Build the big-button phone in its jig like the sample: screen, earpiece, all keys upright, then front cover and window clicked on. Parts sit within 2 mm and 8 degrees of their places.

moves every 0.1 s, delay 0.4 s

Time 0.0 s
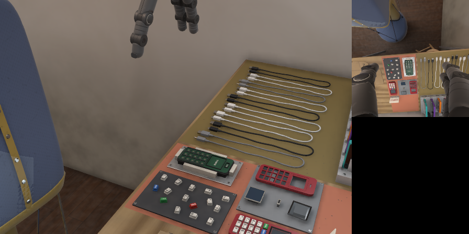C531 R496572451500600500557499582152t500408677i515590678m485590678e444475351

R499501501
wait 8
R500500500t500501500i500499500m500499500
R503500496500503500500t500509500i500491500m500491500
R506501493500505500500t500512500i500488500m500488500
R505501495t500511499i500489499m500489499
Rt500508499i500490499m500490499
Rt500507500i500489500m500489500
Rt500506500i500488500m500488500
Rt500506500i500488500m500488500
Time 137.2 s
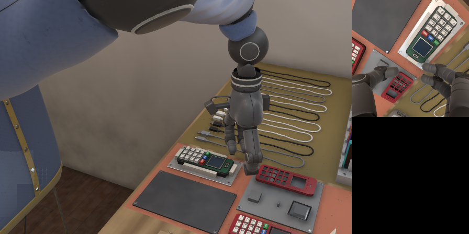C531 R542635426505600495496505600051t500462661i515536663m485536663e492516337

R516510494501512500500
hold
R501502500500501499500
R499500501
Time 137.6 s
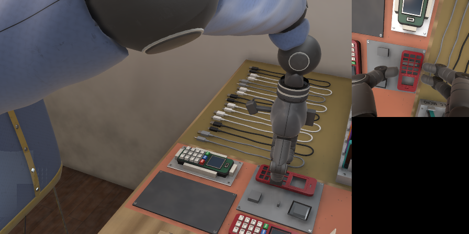C531 R560637420500600499538501593051t500462661i515536663m485536663e494521338

hold
hold
hold
hold
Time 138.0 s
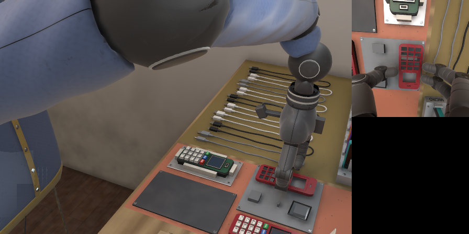C531 R563639419500600500544500590051t500462661i515536663m485536663e496524337

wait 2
R499503500
R499506500
R499507500
R499506500t500505497i500496497m500496497
R499505501t500506497
R499504501t500505498i500496498m500496498
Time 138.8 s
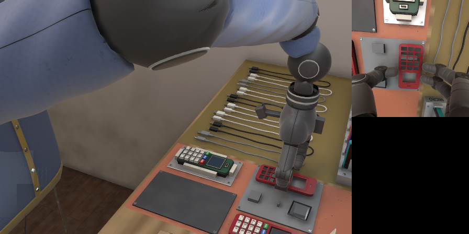C531 R563639419501600500544500590051t500462661i515536663m485536663e496524337

Rt500501500i500500501m500500501
Rt500502499i500499500m500499500
R499499501t500503499i500498500m500498500
R499496501
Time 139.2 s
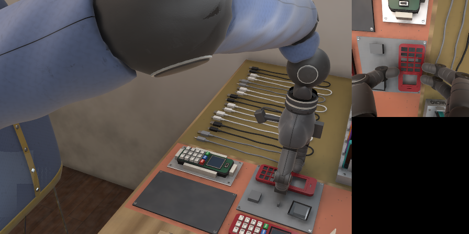C531 R563642419501600500544500590048t500464660i515534661m485534661e497526337

R499492501m500498499
R498489501
R491487503
R481487506e493489496
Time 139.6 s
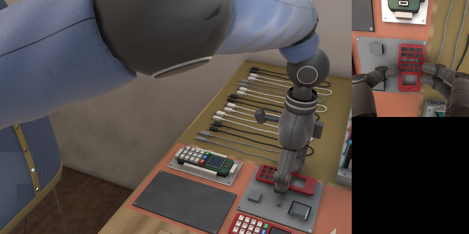C531 R563642419501600500544500590048t500464659i515535661m485535661e497526337

R469489511e492488494
R460493515e494492493
R452498517e495495492
R449500518e496496493
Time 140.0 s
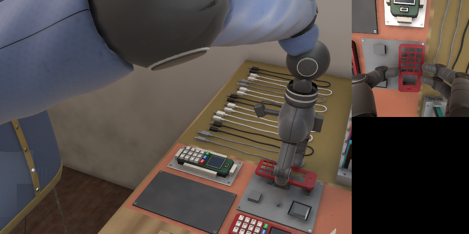C531 R561637419501600500544500590048t500464659i515535661m485535661e495524336

R452502516e498498495
R461504514e500501497
R472507510e501503499
R482506506e502503499
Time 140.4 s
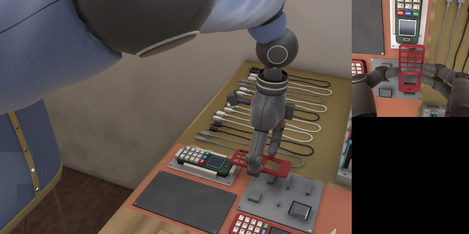C531 R546634425501600500544500590048t500464659i515535661m485535661e493520333

R491504503e501502499
hold
hold
hold
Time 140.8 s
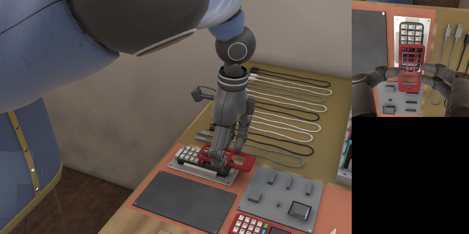C531 R530636430501600500544500590048t500464659i515535661m485535661e492519333

hold
hold
hold
hold
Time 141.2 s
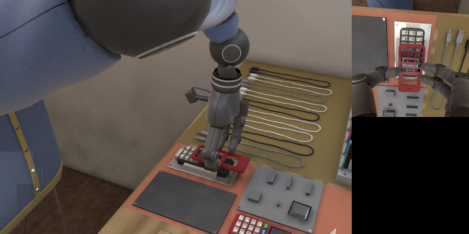C531 R527636431501600500544500590048t500464659i515535661m485535661e492520333

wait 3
R493501503502500499500
R487501505503500499500
R484501506
R485502508501499500500
R487503507
R491503505
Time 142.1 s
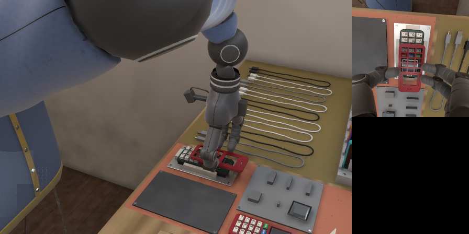C531 R526636431501600502544498590048t500464659i515535661m485535661e492520332

R494503503
R497503502
R498503501
R499503501
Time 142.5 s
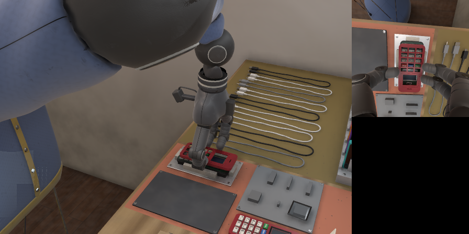C531 R520637434502600503543497590048t500464659i515535661m485535661e493521330

R499503501
R499503501
R499503501
R499503501
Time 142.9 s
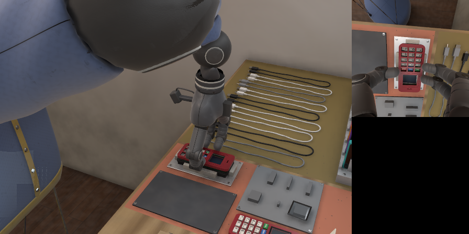C531 R519638434501600503543497590048t500464659i515535661m485535661e493522331

hold
R500502500
R500502500
hold
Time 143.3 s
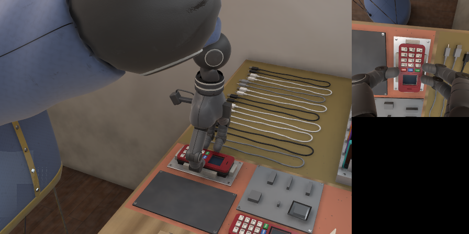C531 R519639434501600503543497590048t500464659i515535661m485535661e493523331

hold
R499503501
R499505501
R499508501e501501501
R499511501
R499513501
R499515500
R499516500
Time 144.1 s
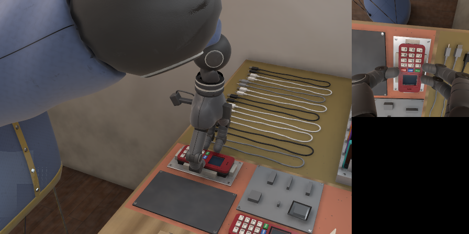C531 R520640434502600503543497590048t500464659i515535661m485535661e494523331

R499517500
hold
R499515500
R499511500
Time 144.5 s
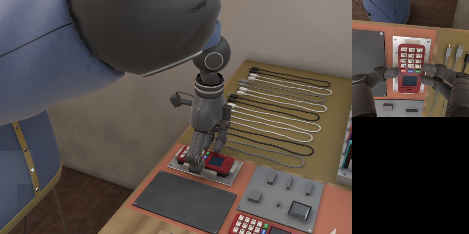C531 R520641434502600504543496590049t500463658i515535660m485535659e494523331

R499507500
R499503500
R499500500
R499499501
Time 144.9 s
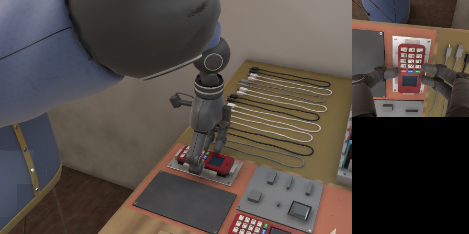C531 R520641434502600504543495590050t500463657i515535659m485535659e494523330

R499498501
hold
hold
hold
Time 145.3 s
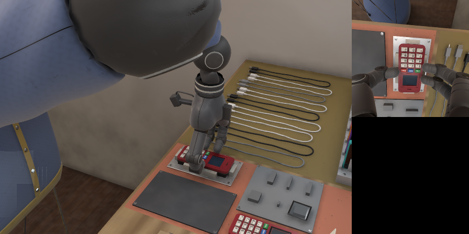C531 R519640434502600504543496590049t500464659i515535661m485535661e493523330

hold
hold
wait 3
R500503501
hold
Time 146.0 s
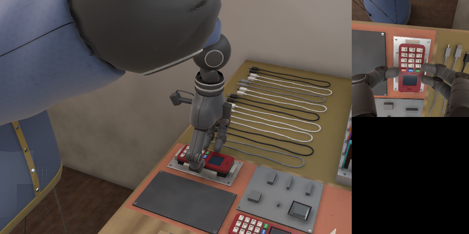C531 R519639434501600503543497590048t500464659i515535662m485535661e493523331

R499502500t500502499i500498499
Rt500501500i500499500m500499500
Rt500500501i500501501m500501501
Rt500499503i500502504m500502504
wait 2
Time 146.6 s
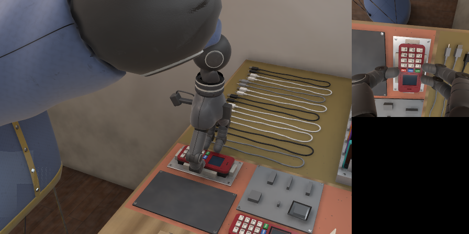C531 R520640434501600503543497590048t500464659i515535661m485535661e494523331

Rt500499500
R499498501
R500494500t500501498
R506495495t500504497i500498499m500498499
R514498488500501500500m500497499e497497493
R523501480499502500500t500501498i500498495m500498495e496498489
R530502474t500501499i500497496m500497496e496500486
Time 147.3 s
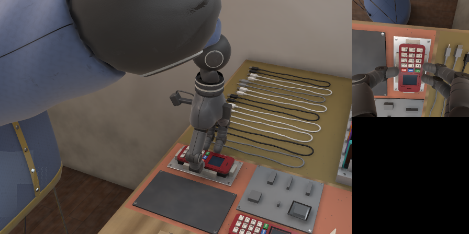C531 R519639434501600503543497590052t500463662i515537665m485537665e493523331

R535503469499501500500i500497497m500497497e496503484
R539502465499502500500t500498503i500501500m500501500e496503484
R540502464499502500500t500501500i500498499m500498499e497503486
R541502463499502500500t500498501m500499500e497502488
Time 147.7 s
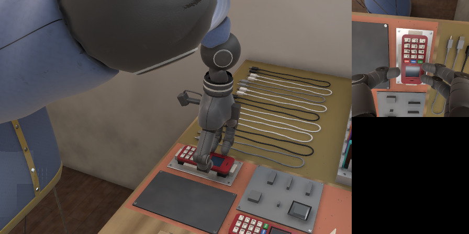C531 R525638429501600503545497589046t500466659i515535663m485535663e492521328

R541502464499502499500t500501499i500497499m500497499e498502491
R540503465499502499500t500501499i500499500m500499500e499503494
R535502468
R529502474499501499500
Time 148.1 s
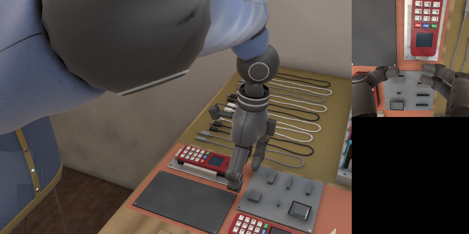C531 R541639415500600502547498588046t500465660i515533661m485533660e491523322

R520501483499501499500t500501500
R512501490
R505501495499501500500
hold
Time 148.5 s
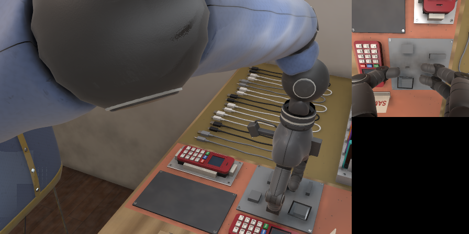C531 R557639400500600501549499587043t500466658i515531660m485531660e490524318

hold
hold
hold
hold
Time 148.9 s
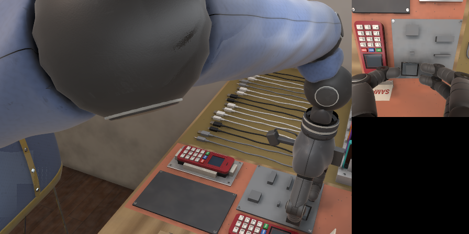C531 R563640395500600501550499587042t500467658i515531660m485531660e491525318

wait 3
R499503501
R499506501
R499507501
R500506501t500505500i500496500m500496500
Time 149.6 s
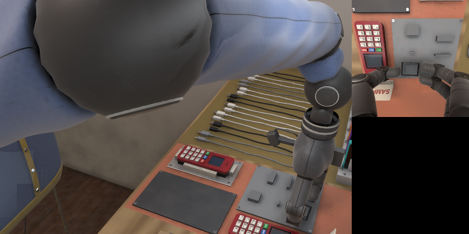C531 R563640395500600500550499587042t500467658i515531660m485531660e491525318

Ri500495500m500495500
Rt500505500i500495500
R499500500t500499500i500500501m500500501
Rt500500499i500499499m500499499
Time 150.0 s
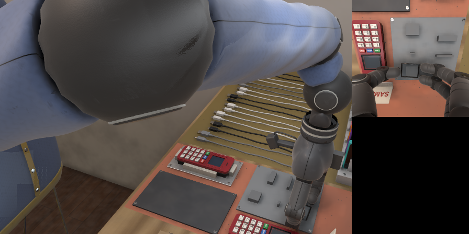C531 R563642395500600500550499587042t500467658i515531660m485531660e491526318

hold
Rt500501499m500498499
R500498501i500499500
R500495501m500499500
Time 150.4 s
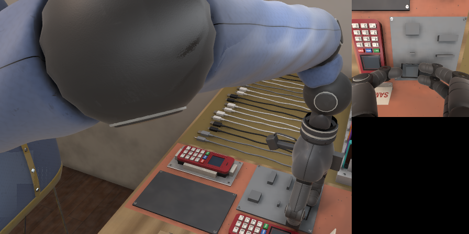C531 R563642395500600500550499587035t500471659i515528660m485528660e491527318

R499492501
R498490502t500502500
R492488508500499500500e496490504
R484488516500499499500e496488505
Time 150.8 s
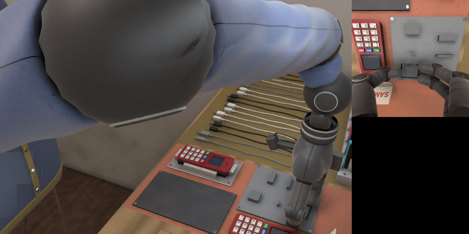C531 R564642395500600500550499587034t500470658i515527660m485527660e491527318

R475491525500499499500
R468494532500498499500
R461498539500498499500
R457500542500498499500e501495511
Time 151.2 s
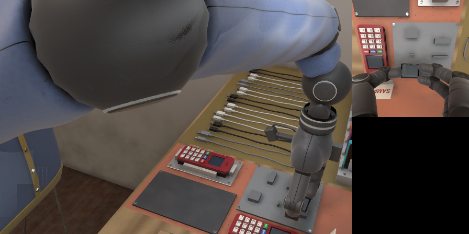C531 R562637397501600501549499587034t500471658i515527660m485528660e490524318

R454501544501498499500e502495514
R455501543501497499500e503496516
R461503538501498499500
R469505530501498499500
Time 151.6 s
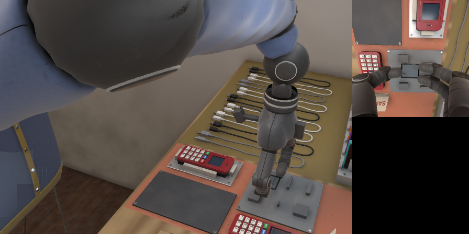C531 R548635410503600500548498588034t500471658i515527660m485528660e489521320

R478506522
R485506515
R492504508
hold
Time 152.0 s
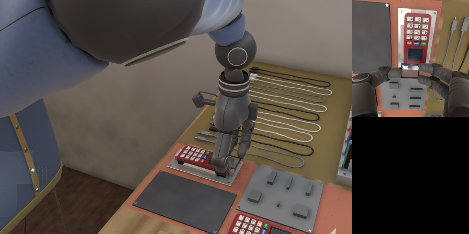C531 R531635427505600501545496589034t500471658i515527660m485528660e490519327

hold
hold
hold
hold
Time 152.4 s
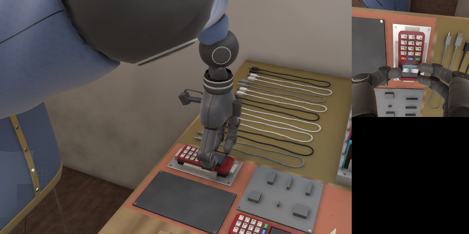C531 R525637432506600502544496590034t500471658i515527660m485528660e492520331

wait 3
R499503501
R499505501501500499500
R499506500
R499504500
hold
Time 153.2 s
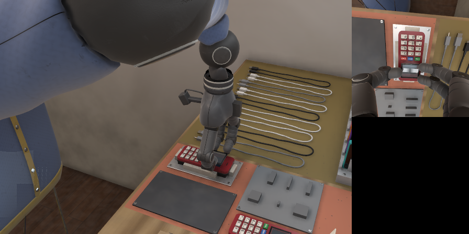C531 R526637432505600502544496590034t500471658i515527660m485528660e492521330

R499501501
R499501501499500503500
R499502501498500505500
R500502501
